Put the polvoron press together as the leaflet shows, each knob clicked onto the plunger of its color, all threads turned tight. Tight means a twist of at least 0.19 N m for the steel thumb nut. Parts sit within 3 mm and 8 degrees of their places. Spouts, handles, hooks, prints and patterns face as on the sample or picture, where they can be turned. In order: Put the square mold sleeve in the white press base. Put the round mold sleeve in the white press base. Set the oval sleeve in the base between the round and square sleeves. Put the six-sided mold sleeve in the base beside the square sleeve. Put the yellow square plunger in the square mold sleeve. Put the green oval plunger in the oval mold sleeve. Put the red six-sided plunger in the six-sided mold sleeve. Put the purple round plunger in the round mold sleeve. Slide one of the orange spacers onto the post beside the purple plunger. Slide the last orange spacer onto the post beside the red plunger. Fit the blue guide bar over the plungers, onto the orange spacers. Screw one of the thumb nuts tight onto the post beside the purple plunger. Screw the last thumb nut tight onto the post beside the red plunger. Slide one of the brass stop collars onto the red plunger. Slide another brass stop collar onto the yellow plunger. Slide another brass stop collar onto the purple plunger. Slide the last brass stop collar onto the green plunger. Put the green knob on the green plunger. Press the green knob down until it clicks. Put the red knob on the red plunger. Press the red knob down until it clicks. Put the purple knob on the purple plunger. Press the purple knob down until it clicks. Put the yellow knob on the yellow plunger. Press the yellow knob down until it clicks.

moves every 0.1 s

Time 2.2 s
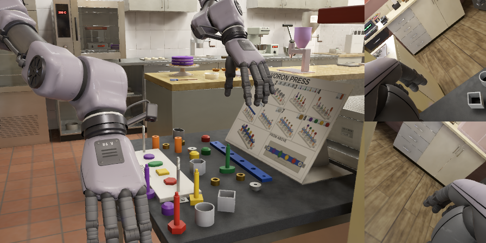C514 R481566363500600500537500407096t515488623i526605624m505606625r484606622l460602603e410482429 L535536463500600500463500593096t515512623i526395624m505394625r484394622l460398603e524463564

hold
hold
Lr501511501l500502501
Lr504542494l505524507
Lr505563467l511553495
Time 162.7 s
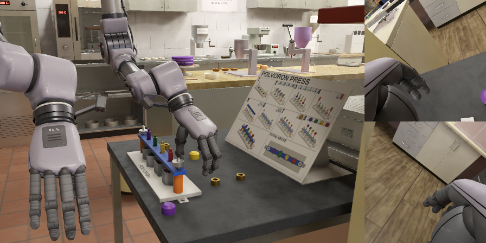C514 R457566380500600500536500407096t515488623i526605624m505606625r484606622l460602603e387482447 L507575449500600501428500570072t513501624i524414625m505414625r489460566l473462559e450511534

L501499485t503493501
L495499484t505493501
L489500487t508494501
L485501491t509499501
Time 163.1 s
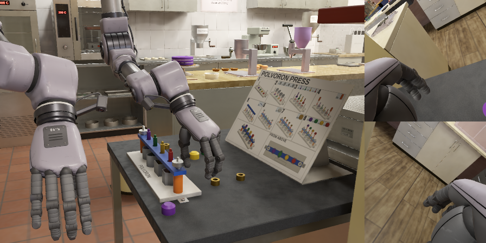C514 R457566380500600500536500407096t515488623i526605624m505606625r484606622l460602603e387482447 L508574443501600500429501571059t511488624i524414626m505414625r489460566l473462559e449511529

L483502499t508504500
L485502505t505506500
L488502510t502507500
L491502514t499509500
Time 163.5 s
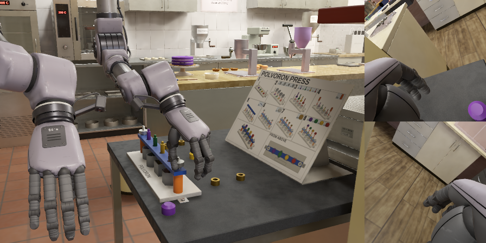C514 R457565380500600500536500407096t515488623i526605624m505606625r484606622l460602603e387482447 L503574443501600500428501570059t521488625i524414626m505414625r489460566l473462559e445511530

L497502515t496508500
L503502515t494508499
L509500512t493505499
L513500509t492501499
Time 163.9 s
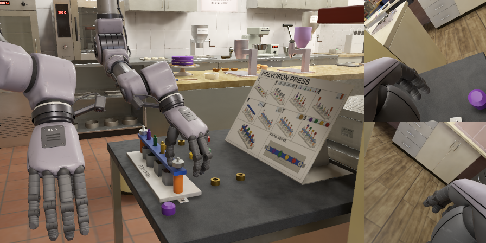C514 R456566380500600500536500407096t515488623i526605624m505606625r484606622l460602603e387482447 L502574448501600500428500570071t519500624i524414626m505414625r489460566l473462559e445511534

L514500503t494497500
L514500497500500500500t495495500
L511499491t498494500
L507499488t500493500
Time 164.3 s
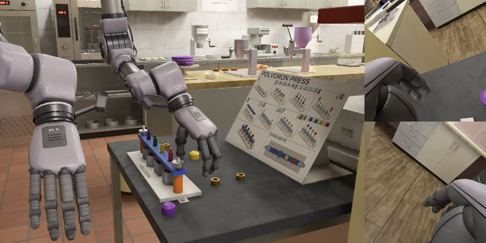C514 R457566380500600500536500407096t515488623i526605624m505606625r484606622l460602603e387482447 L508575448500600500428500570070t511499624i524414626m505414625r489460566l473462559e449511534

L502499485t502493501
L496499485t505494501
L490500488t507495501
L485502493t508499501
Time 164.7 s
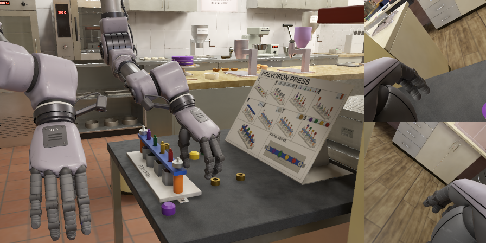C514 R457566380500600500536500407096t515488623i526605624m505606625r484606622l460602603e387482447 L508574443501600500429501570061t510490624i524414626m505414625r489460566l473462559e449511529

L484502499t507503500
L485502505t505507500
L487502510t502508500
L491503514t499510500
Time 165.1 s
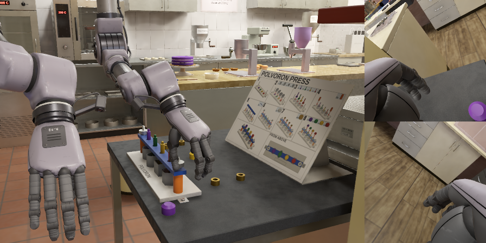C514 R457565380500600500536500407096t515488623i526605624m505606625r484606622l460602603e387482447 L503574442501600500428501570058t520487624i524414626m505414625r489460566l473462559e445511529

L497502516t496510500
L502502516t495509499
L503501511t493506499
L503500505t493501500
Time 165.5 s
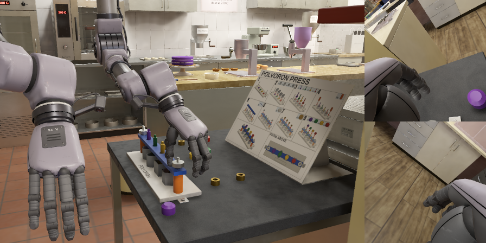C514 R457566380500600500536500407096t515488623i526605624m505606625r484606622l460602603e387482447 L502575448500600500428500569071t518500624i524414626m505414625r489460566l473462559e444511534

Lt494498500
Lt496496500
Lt498494500
Lt499494500
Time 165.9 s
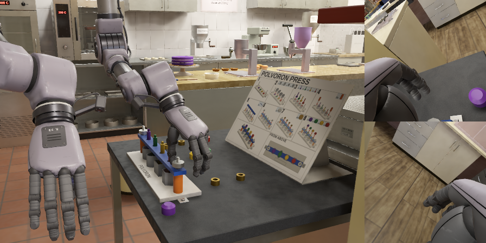C514 R457566380500600500536500407096t515488623i526605624m505606625r484606622l460602603e387482447 L502575449500600500428500570070t512499624i524414626m505414625r489460566l473462559e444511534

L503500501t500494501
L509500503t501493501
L513500502t502493501
L514499499t502492501
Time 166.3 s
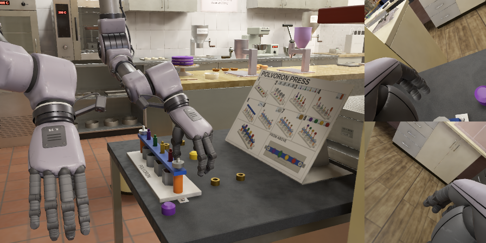C514 R457566380500600500536500407096t515488623i526605624m505606625r484606622l460602603e387482447 L505575450500600501428500570069t513497624i524414626m505414625r489460566l473462559e447511535

L512499493t502491500
L509499489
L505499486t504492500
L500499484
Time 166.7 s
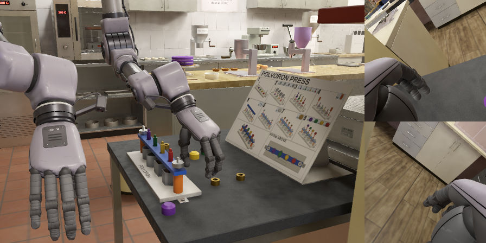C514 R457566380500600500536500407096t515488623i526605624m505606625r484606622l460602603e387482447 L509575446501600500429500570061t512489624i524414626m505414625r489460566l473462559e450511532

L494500486t506497501
L489501490t506501501
L486501495t504503500
L485501500t503506500
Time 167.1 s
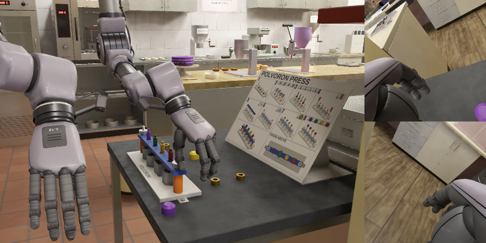C514 R457566380500600500536500407096t515488623i526605624m505606625r484606622l460602603e387482447 L505574442501600500428500570057t517486625i524414626m505414625r489460566l473462559e448511528

L487502505t501508500
L489502510t500509500
L493502513t498510500
L497502515t495510499
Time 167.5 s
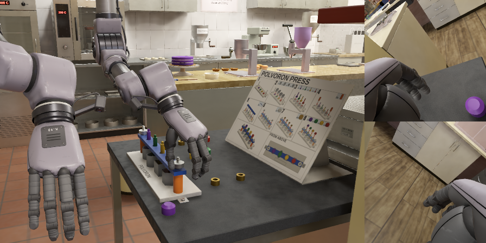C514 R456566380500600500536500407096t515488623i526605624m505606625r484606622l460602603e387482447 L501575445500600500428500569063t521492625i524414626m505414625r489460566l473462559e444511531

L503501515t494508499
L508501513t493505499
L512500508t493501500
L514500503t494498500
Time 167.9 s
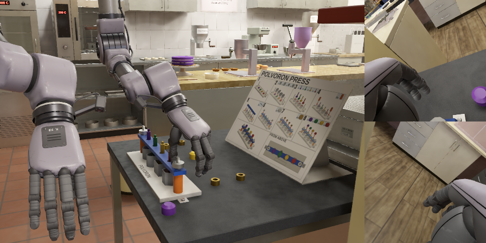C514 R457566380500600500536500407096t515488623i526605624m505606625r484606622l460602603e387482447 L504575449500600500428500569072t514501624i524414626m505414625r489460566l473462559e446511535

L514499498t496496500
L512499493t499494500
L507500490t501494500
L503500487t503493501
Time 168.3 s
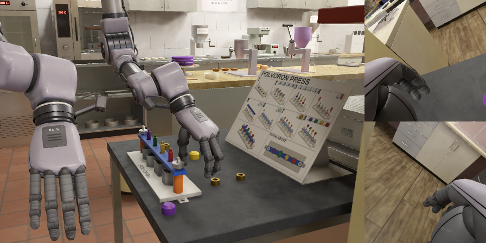C514 R457566380500600500536500407096t515488623i526605624m505606625r484606622l460602603e387482447 L509575447500600501428500570068t510497623i524414626m505414625r489460566l473462559e450511533

L498500486t504494501
L493500486t506494501
L488500490t508497501
L484501494t509501501
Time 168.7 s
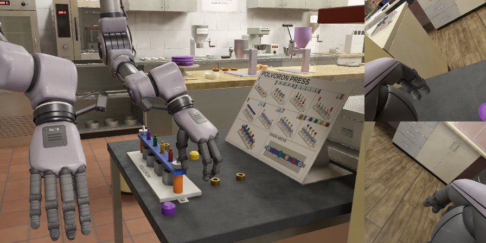C514 R457565380500600500536500407096t515488623i526605624m505606625r484606622l460602603e387482447 L506575442501600500429500570058t514487624i524414626m505414625r489460566l473462559e449511528

L485502501t507505500
L486502506t504507500
L490502507t501508500
Lt498509500
